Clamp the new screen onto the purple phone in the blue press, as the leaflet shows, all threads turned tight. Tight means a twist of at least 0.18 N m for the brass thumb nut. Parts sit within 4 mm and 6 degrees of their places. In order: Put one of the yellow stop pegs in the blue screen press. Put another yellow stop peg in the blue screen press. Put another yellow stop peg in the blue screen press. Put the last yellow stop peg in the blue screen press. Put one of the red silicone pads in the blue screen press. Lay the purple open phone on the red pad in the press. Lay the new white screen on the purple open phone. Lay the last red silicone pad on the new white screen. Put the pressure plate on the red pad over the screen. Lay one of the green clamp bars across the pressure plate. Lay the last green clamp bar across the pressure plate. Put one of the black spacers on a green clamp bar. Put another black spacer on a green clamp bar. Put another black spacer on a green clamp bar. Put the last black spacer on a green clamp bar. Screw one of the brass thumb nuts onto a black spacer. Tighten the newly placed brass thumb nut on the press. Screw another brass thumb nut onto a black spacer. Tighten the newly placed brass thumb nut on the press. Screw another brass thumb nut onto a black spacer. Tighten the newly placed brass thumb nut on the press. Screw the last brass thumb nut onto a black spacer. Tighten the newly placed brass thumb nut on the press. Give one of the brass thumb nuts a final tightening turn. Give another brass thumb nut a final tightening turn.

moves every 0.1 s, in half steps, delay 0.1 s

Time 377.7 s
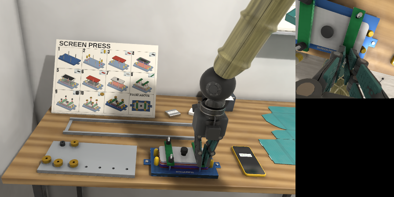C526 R548613391500600500600500501010e588445365

hold
R500500500500500500512
hold
hold
hold
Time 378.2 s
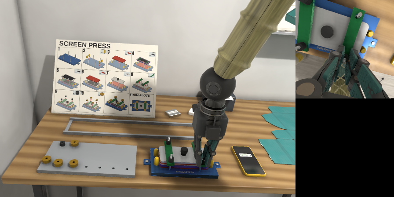C526 R548613391500600500600500501020e588445365

hold
R498492500
R498478500
R492452501
R483424503
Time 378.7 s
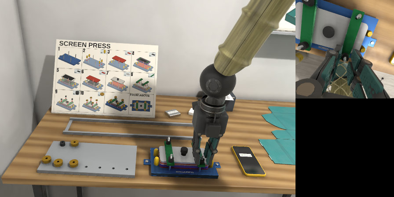C526 R548610391500600500600500500022e589444364

R456430509
R422458515500498500500
R397486521e455518513
R388500524498498500500e444528521
R391502522500496500500e440532520
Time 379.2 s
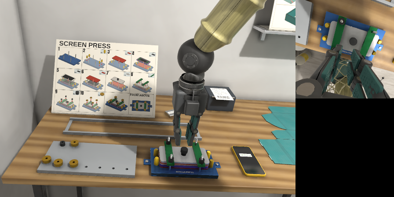C526 R529597395500600500600500501022e590440359

R393500520
R393500520
R391502522500496502500
R391502522
R393500522
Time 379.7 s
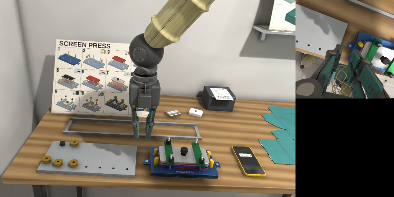C526 R500597401501600500600499505022e573450364

R393500522502498500500e441544512
R391500522502496500500e441548514
R391502522e438550510
R393502522500498502500
R393502520500496502500
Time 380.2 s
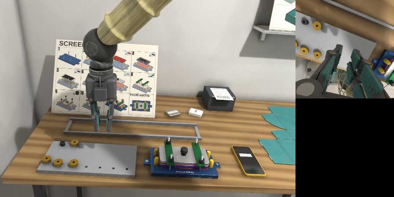C526 R471597407501600500600499506022e556462367

R393502522
R397514521502498502500
R403532520502498502500
R424550516
R452560510502498500500
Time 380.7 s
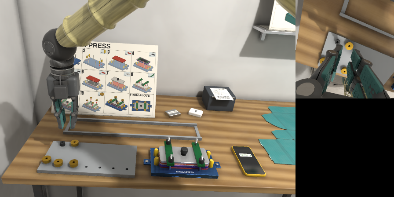C526 R444602413501600499600499509022e538480368

R477556504
R493544503e490530510
R500528502
R502514502
R500506500
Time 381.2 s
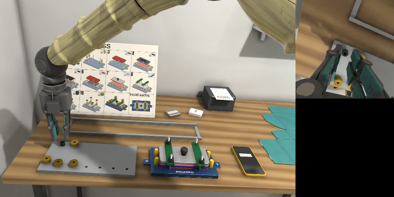C526 R439613414501600500600499510022e531492370

hold
hold
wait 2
R500498498
R500490500500494500500
R498484502500484502507
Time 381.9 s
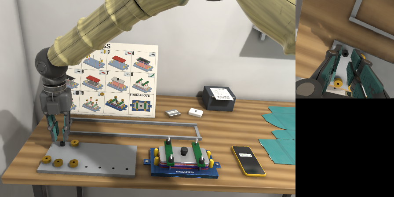C526 R439613414501600500599499510022e531492370

R495482505500460502500
R493486507500434500500
R490496509498422500500
R490508509498422502500
R493516507500438502500e513530529
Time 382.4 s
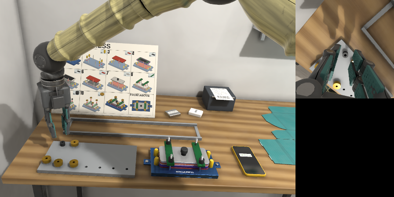C526 R437610415500600500582500557029e534494374

R497514504500458500500
R498512498500478500500
R498506498
R500502500
hold
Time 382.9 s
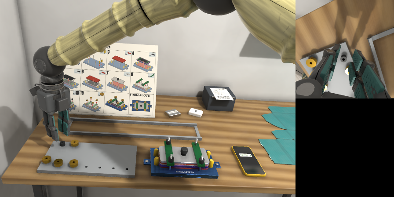C526 R436614416500600500564500577029e535499379

hold
hold
R500512500
R500524500
R500530500
R500528500
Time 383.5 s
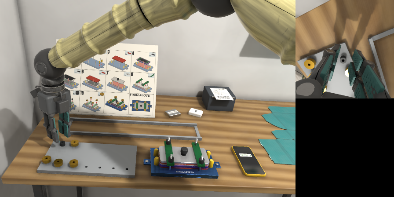C526 R436616416500600500564500577029e535501379

R500520498
R500510500
R500504500
hold
R500500500500500500478
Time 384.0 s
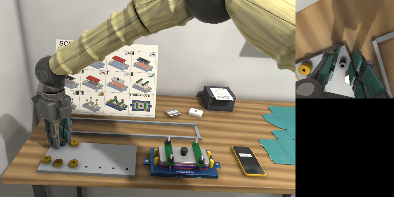C526 R436621416500600500564500577029e534504379

R500498500
hold
hold
hold
hold
R500484500
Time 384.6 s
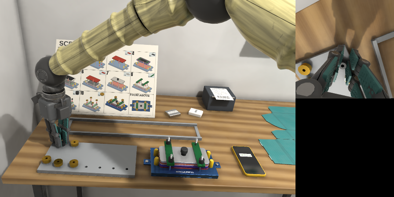C526 R436621416500600500564500577015e534504379

R504464499
R522436500500502500500
R543422499500508500500e546430502
R571432500500516500500e564420505
R595456500498524500500e570420504
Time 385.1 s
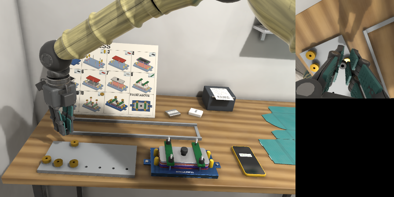C526 R443607416499600501567500574015e539493379

R609478500498526500500e572426504
R612492499498526498500e570436504
R614500499498526498500e567442501
R614500499500528498500e563446497
R616500499500528498500
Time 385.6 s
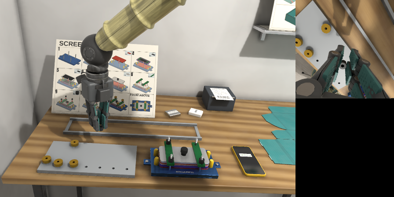C526 R472603416499600500583501556015e558474379

R614498499498526498500
R612498499498526498500
R611500501500528498500
R614500499500528498500e561460490
R612498499500526498500
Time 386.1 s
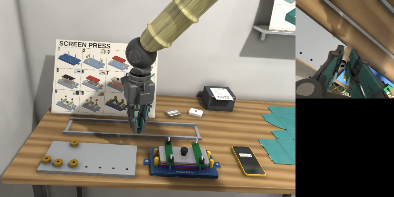C526 R502603416499600501594501534015e574461376

R614500499498526498500
R612500499498526500500
R608498500500526500500
R604498499500524498500
R589500499500520498500e544480489
